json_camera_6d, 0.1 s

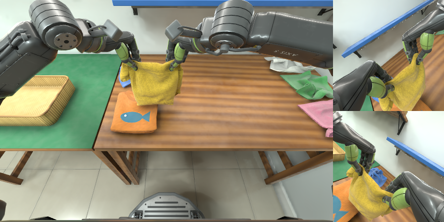R 14 -151 458, -28 47 84, -34 -87 37, 2, tips 16 34 125, 22 52 126, 1 51 125, -13 48 122, -28 49 109. L -98 -152 459, 27 47 84, -33 86 -38, 2, tips 15 -36 125, 21 -54 127, 3 -53 126, -13 -48 122, -28 -49 110. Base. Head 0 52. Camera 494, 0 -62 -78
{"right": {"position": [0.014, -0.151, 0.458], "rotation": [-0.900, 0.179, -0.397, -0.335, -0.867, 0.369], "gripper": 0.002, "thumb": [0.016, 0.034, 0.125], "index": [0.022, 0.052, 0.126], "middle": [0.001, 0.051, 0.125], "ring": [-0.013, 0.048, 0.122], "little": [-0.028, 0.049, 0.109]}, "left": {"position": [-0.098, -0.152, 0.459], "rotation": [0.903, 0.177, -0.391, -0.333, 0.865, -0.377], "gripper": 0.002, "thumb": [0.015, -0.036, 0.125], "index": [0.021, -0.054, 0.127], "middle": [0.003, -0.053, 0.126], "ring": [-0.013, -0.048, 0.122], "little": [-0.028, -0.049, 0.110]}, "base": [0.000, 0.000, 0.000], "head": [-0.001, 0.899]}

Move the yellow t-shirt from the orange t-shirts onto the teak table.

{"right": {"position": [0.014, -0.151, 0.457], "rotation": [-0.900, 0.179, -0.398, -0.336, -0.867, 0.368], "gripper": 0.000, "thumb": [0.021, 0.078, 0.101], "index": [0.018, 0.025, 0.112], "middle": [0.005, 0.039, 0.118], "ring": [-0.012, 0.047, 0.122], "little": [-0.028, 0.050, 0.109]}, "left": {"position": [-0.099, -0.152, 0.458], "rotation": [0.904, 0.177, -0.389, -0.332, 0.865, -0.376], "gripper": 0.000, "thumb": [0.021, -0.080, 0.100], "index": [0.019, -0.027, 0.113], "middle": [0.005, -0.040, 0.119], "ring": [-0.013, -0.047, 0.122], "little": [-0.028, -0.049, 0.110]}, "base": [0.012, -0.053, 0.000], "head": [0.001, 0.899]}
